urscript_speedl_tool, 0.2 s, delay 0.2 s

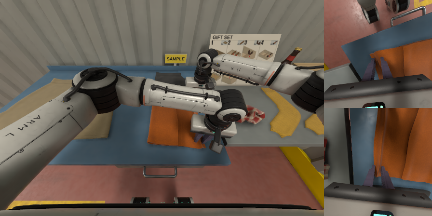R 173 446 414, 0 100 0, -100 0 8, 22. L 165 445 209, 3 99 14, -98 0 19, 20. Base. Head 0 49. Camera 1282, 0 75 66, 100 0 0

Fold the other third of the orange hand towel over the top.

speedl(in_tool([0.001, 0.009, 0.002, 0.00, 0.00, 0.00]), a=5) # right
rq_move(238) # right
speedl(in_tool([0.000, 0.008, 0.002, -0.01, -0.01, 0.01]), a=5) # left
rq_move(246) # left
set_base([0.000, 0.000, 0.00])
set_head([0.00, 0.00])
